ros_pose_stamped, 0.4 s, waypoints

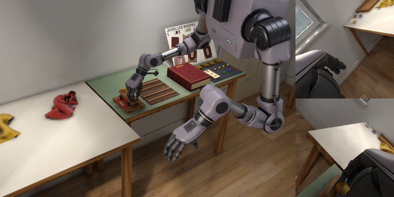R 332 -361 76, 3 1 -100, 87 50 3, 19, tips 15 30 123, 22 64 125, 5 64 124, -12 43 56, -28 40 51. L 369 290 272, 0 0 -100, -100 0 0, 96, tips 15 12 123, 26 -105 124, 5 -106 125, -16 -106 122, -40 -102 103. Base. Camera 796 1020 1039, -30 -78 -55, -94 34 4
right_pose: {position: {x: 0.3322, y: -0.3611, z: 0.0765}, orientation: {x: 0.502, y: 0.865, z: 0.013, w: 0.010}}
right_gripper: {position: 0.0188}
right_thumb: {thumb_x: 0.0153, thumb_y: 0.0300, thumb_z: 0.1235}
right_index: {index_x: 0.0220, index_y: 0.0639, index_z: 0.1247}
right_middle: {middle_x: 0.0050, middle_y: 0.0639, middle_z: 0.1244}
right_ring: {ring_x: -0.0118, ring_y: 0.0435, ring_z: 0.0555}
right_little: {little_x: -0.0277, little_y: 0.0400, little_z: 0.0509}
left_pose: {position: {x: 0.3695, y: 0.2904, z: 0.2716}, orientation: {x: 0.707, y: -0.707, z: 0.000, w: 0.000}}
left_gripper: {position: 0.0960}
left_thumb: {thumb_x: 0.0150, thumb_y: 0.0120, thumb_z: 0.1231}
left_index: {index_x: 0.0259, index_y: -0.1054, index_z: 0.1244}
left_middle: {middle_x: 0.0050, middle_y: -0.1062, middle_z: 0.1253}
left_ring: {ring_x: -0.0161, ring_y: -0.1063, ring_z: 0.1217}
left_little: {little_x: -0.0397, little_y: -0.1020, little_z: 0.1032}
base: {forward: 0.0000, left: 0.0000, turn_left: 0.000}

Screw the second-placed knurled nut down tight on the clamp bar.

right_pose: {position: {x: 0.3335, y: -0.3609, z: 0.0766}, orientation: {x: 0.717, y: 0.697, z: 0.018, w: 0.023}}
right_gripper: {position: 0.0035}
right_thumb: {thumb_x: 0.0190, thumb_y: 0.0600, thumb_z: 0.1115}
right_index: {index_x: 0.0210, index_y: 0.0487, index_z: 0.1195}
right_middle: {middle_x: 0.0050, middle_y: 0.0489, middle_z: 0.1179}
right_ring: {ring_x: -0.0116, ring_y: 0.0436, ring_z: 0.0555}
right_little: {little_x: -0.0274, little_y: 0.0396, little_z: 0.0510}
left_pose: {position: {x: 0.3699, y: 0.2904, z: 0.2718}, orientation: {x: 0.707, y: -0.707, z: 0.000, w: 0.000}}
left_thumb: {thumb_x: 0.0150, thumb_y: 0.0119, thumb_z: 0.1231}
base: {forward: 0.0002, left: -0.0002, turn_left: 0.000}
